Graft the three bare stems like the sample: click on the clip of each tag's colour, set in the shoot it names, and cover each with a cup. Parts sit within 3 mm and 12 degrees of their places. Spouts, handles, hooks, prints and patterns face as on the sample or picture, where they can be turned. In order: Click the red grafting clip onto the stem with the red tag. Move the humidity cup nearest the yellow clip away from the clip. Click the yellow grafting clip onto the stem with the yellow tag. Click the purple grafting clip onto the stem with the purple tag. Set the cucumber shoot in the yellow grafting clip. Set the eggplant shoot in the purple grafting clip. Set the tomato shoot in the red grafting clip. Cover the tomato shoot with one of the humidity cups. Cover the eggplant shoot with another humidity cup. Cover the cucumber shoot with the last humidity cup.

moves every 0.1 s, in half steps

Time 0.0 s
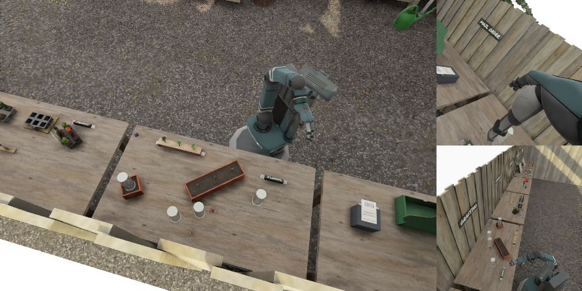C563 R611752396509588453509452413096t515488623i521606624m504606625e591781510

hold
R500498500
R500490500e500492500
R500482500e500480500
R500472500e499470502
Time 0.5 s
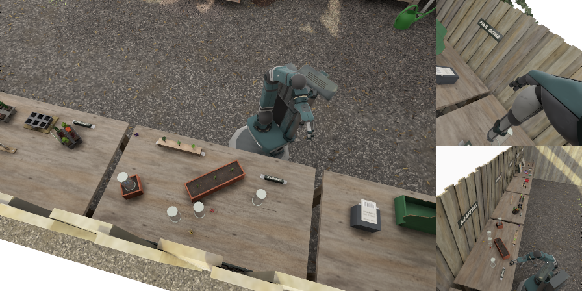C563 R611750396509588453509452413096t515488623i521606624m504606625e591779510

R500464500e499464502
R500456500e500458500
R500450500e500454496
R500446500e502454492
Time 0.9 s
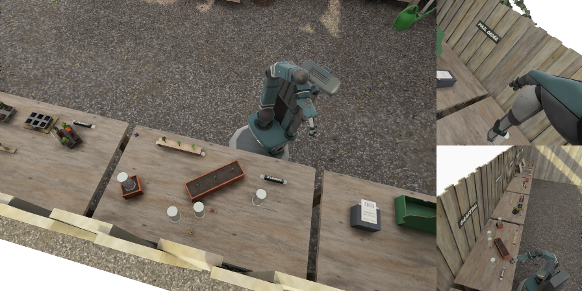C563 R611741396509588453509452413096t515488623i521606624m504606625e591771509

R500450500e500456496
R500456500e500456500
R499458502e499456502
R499456502e500456500
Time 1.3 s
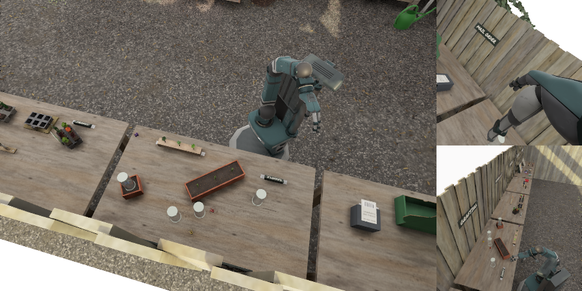C563 R611732396509588453509452413096t515488623i521606624m504606625e591762509

R500456500e501458498
R500458500e500458500
R500460500e499458502
R500456500e500456500
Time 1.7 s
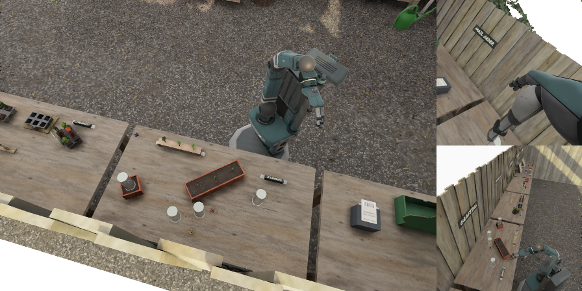C563 R611723397509588453509452413096t515488623i521606624m504606625e591753509

R500458500e500456500
R500456500e500458500
R500458500e500458500
R500460500e499458502
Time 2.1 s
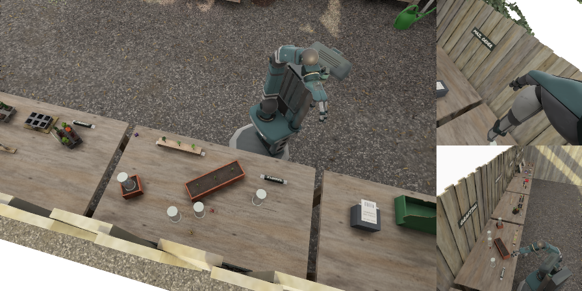C563 R611713397509588453509452413096t515488623i521606624m504606625e591744508

R500458500e499458502
R499454502e500456500
R500456500e500456500
R500458500e500456500
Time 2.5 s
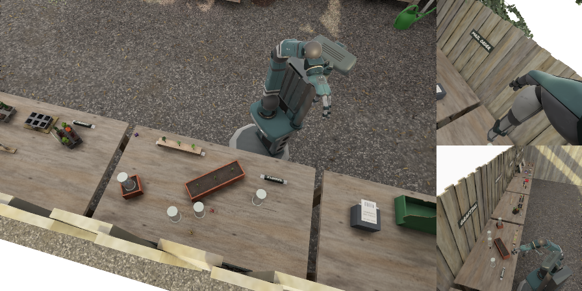C563 R611704396509588453509452413096t515488623i521606624m504606625e591735509

R500458500e499458502
R500456500e500458500
R500458500e500458500
R500458500e500458500
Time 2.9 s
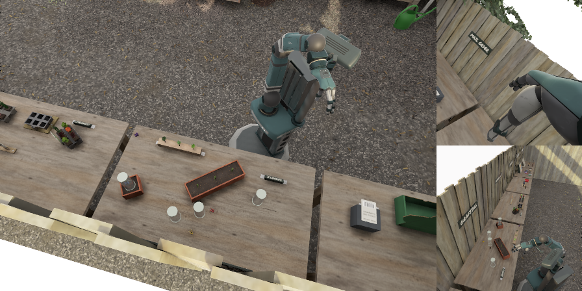C563 R611696396509588453509452413096t515488623i521606624m504606625e591726508

R500460500e499458502
R500460500e499458502
R500464500e500458504
R499470502e499460511
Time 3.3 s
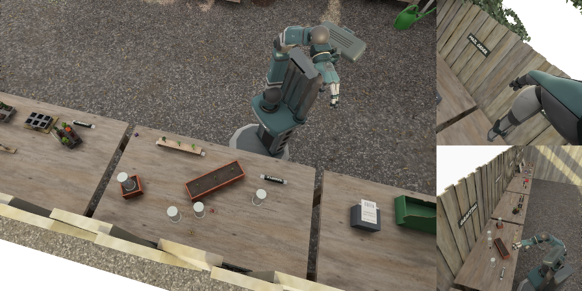C563 R611688396509588453509452413096t515488623i521606624m504606625e591717509

R499478502e498472508
R500488500e499486502
hold
hold
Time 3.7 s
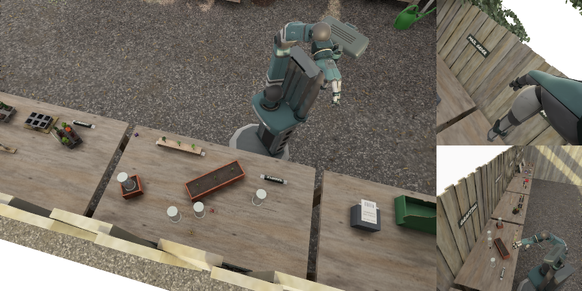C563 R611685396509588453509452413096t515488623i521606624m504606625e591713510

R499498502
hold
hold
R500496500
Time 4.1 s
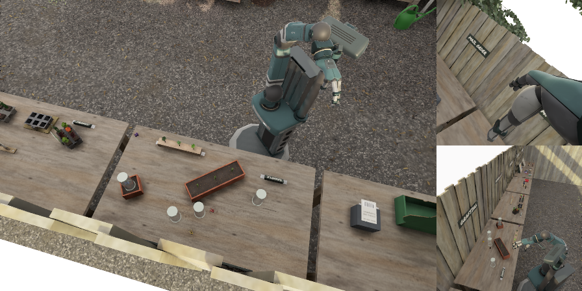C563 R611685397509588453509452413096t515488623i521606624m504606625e591713510

R500490500e500490500
R500482500e500480500
R500472500e499470502
R500464500e500464500
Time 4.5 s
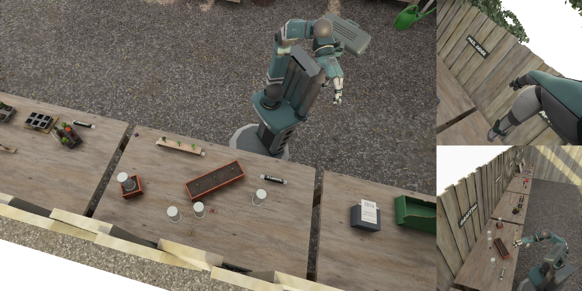C563 R611680396509588453509452413096t515488623i521606624m504606625e591710510

R500456500e501458498
R500448500e501456494
R500446500e502456492
R500452500e500456496
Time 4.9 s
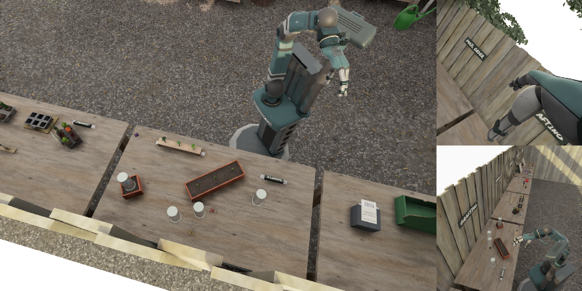C563 R611669396509588453509452413096t515488623i521606624m504606625e591701509

R500456500e501456498
R499456502e500456500
R500458500e499456502
R500458500e499456502
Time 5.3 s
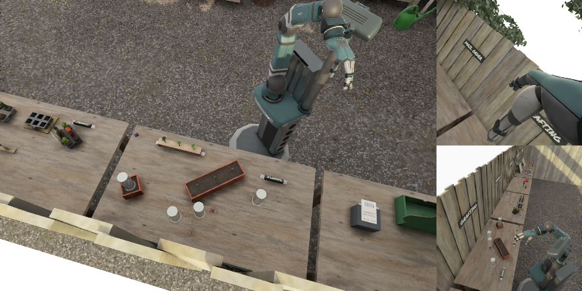C563 R611661396509588453509452413096t515488623i521606624m504606625e591692509

R500456500e500456500
R500456500e500456500
R500456500e500456500
R500458500e499456502
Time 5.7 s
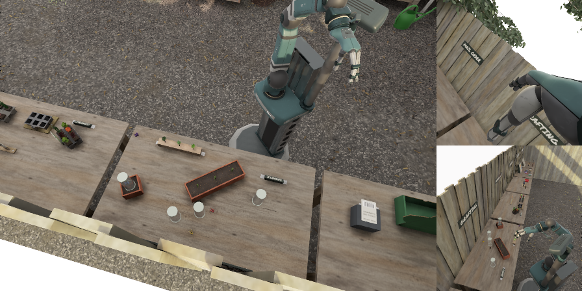C563 R611651396509588453509452413096t515488623i521606624m504606625e591683509

R499454502e500456500
R500456500e500456500
R500456500e500456500
R500456500e500456500
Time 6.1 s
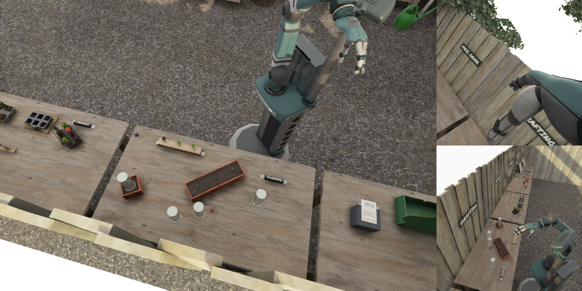C563 R611642396509588453509452413096t515488623i521606624m504606625e591673509

R500454500e500456500
R500456500e500456500
R500458500e499456502
R500456500e500456500
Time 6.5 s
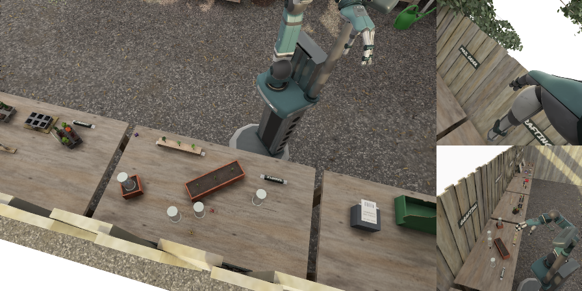C563 R611633396509588453509452413096t515488623i521606624m504606625e591664509

R499454502e500456500
R500456500e500456500
R500456500e500456500
R500458500e500456500
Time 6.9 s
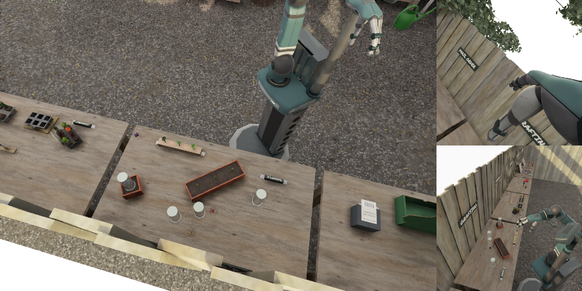C563 R611624396509588453509452413096t515488623i521606624m504606625e591655509

R500460500e501458503
R499466502e499458506
R499472502e499464511
R500482500e499476506
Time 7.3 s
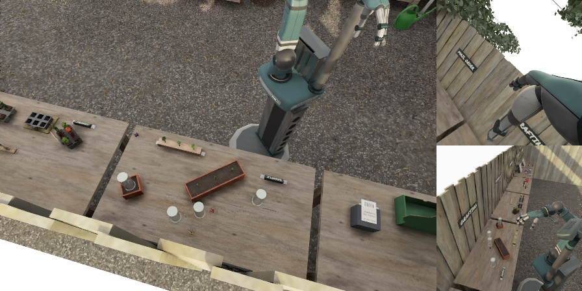C563 R611617397509588453509452413096t515488623i521606624m504606625e591647510

hold
hold
hold
hold
R499498502
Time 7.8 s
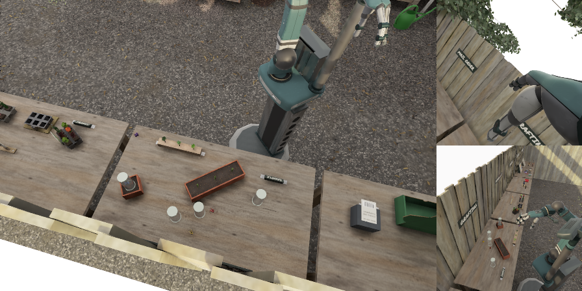C563 R611617396509588453509452413096t515488623i521606624m504606625e591646510

Ri499500500m500493500
Ri497500500m500467494
Ri495500500m501445473
Ri495500500m502450457
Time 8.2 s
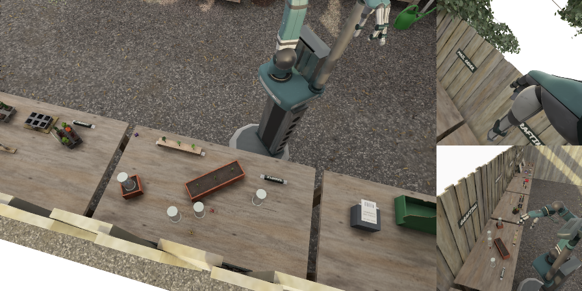C563 R611617396509588453509452413079t515488623i517605624m505559608e591646510

Rm502474461
Rm501492479
Rm500497492
Rm500499495
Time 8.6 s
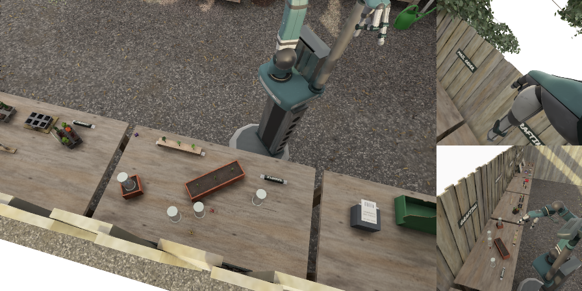C563 R611617396509588453509452413072t515488623i515605624m506543578e591646510

hold
hold
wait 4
B503500493
B508500477
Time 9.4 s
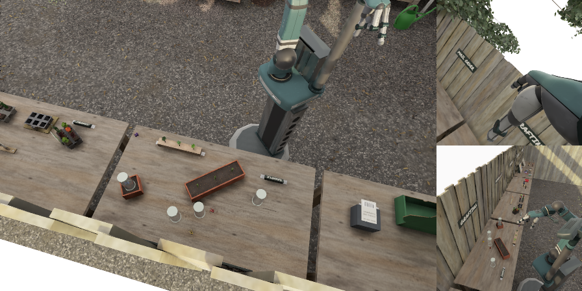C563 R611617396509588453509452413072t515488623i515605624m506543575e591646510

B513500460
R492500498 B515499453
B514499460
B508500478
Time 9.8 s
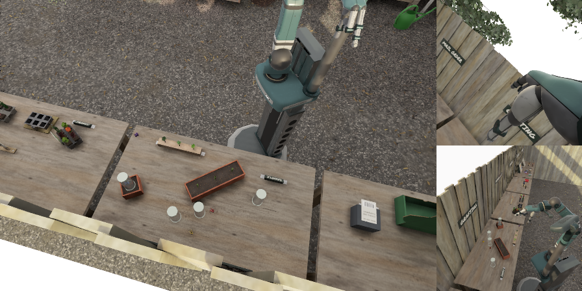C563 R592617394503588452498452412072t515488623i515605624m506543575e587646510

hold
B500500500
B500500498
R496500498 B502500496
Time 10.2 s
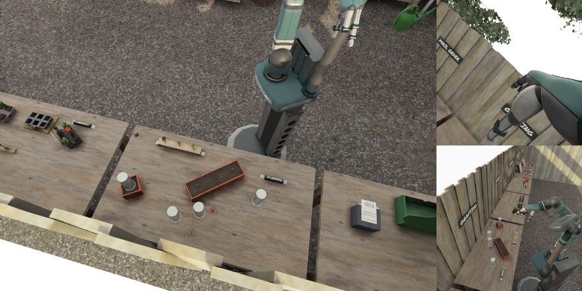C563 R592617394503588452497452412072t515488623i515605624m506543575e587646509

B502500493
B503500491
B503500490
B504500489
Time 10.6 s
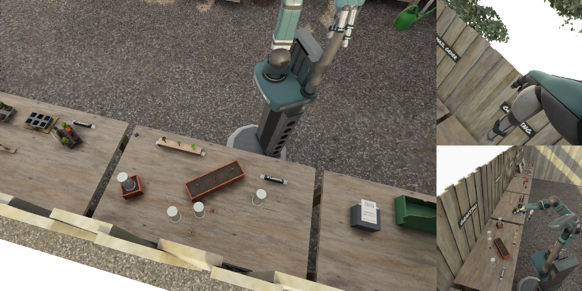C563 R588617394502588452495452412072t515488623i515605624m506543575e586645509

B504500488
B505500486
B505500485
B505500484
